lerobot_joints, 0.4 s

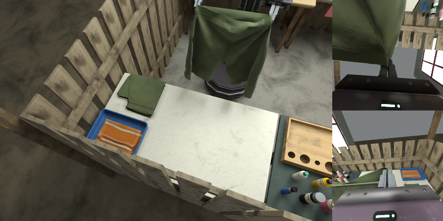R joints 30 50 -16 125 -37 -55 81, 611 -219 579, 97 5 -24, 5 -100 0, 3. L joints 63 45 -54 121 -39 -68 -77, 613 107 578, 97 -6 -24, 6 100 0, 2. Torso joints 935. Base. Camera 1439 15 1211, -39 -24 -89, -36 93 -9
{"right_j1.pos": 30.5, "right_j2.pos": 49.9, "right_j3.pos": -16.4, "right_j4.pos": 125.2, "right_j5.pos": -37.0, "right_j6.pos": -55.3, "right_j7.pos": 81.5, "right_grip.pos": 3, "left_j1.pos": 62.8, "left_j2.pos": 45.2, "left_j3.pos": -54.5, "left_j4.pos": 121.2, "left_j5.pos": -39.5, "left_j6.pos": -68.1, "left_j7.pos": -77.2, "left_grip.pos": 2, "t1.pos": 934.8, "forward.pos": 0.0, "left.pos": 0.0, "turn_left.pos": 0.0}

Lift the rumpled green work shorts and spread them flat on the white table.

{"right_j1.pos": 30.5, "right_j2.pos": 49.9, "right_j3.pos": -16.3, "right_j4.pos": 125.1, "right_j5.pos": -37.1, "right_j6.pos": -55.4, "right_j7.pos": 81.5, "right_grip.pos": 0, "left_j1.pos": 62.8, "left_j2.pos": 45.3, "left_j3.pos": -54.3, "left_j4.pos": 121.1, "left_j5.pos": -39.7, "left_j6.pos": -68.0, "left_j7.pos": -77.3, "left_grip.pos": 0, "t1.pos": 934.8, "forward.pos": 0.1, "left.pos": 0.0, "turn_left.pos": 0.0}
